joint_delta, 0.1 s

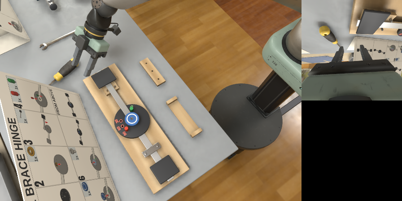R joints 29 59 -13 63 62 46 94, 725 -354 89, 63 16 -76, -22 98 3, 52. Torso joints 518. Camera 790 146 791, -24 -35 -90, -83 56 1

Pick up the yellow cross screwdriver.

R570557557428554510411500
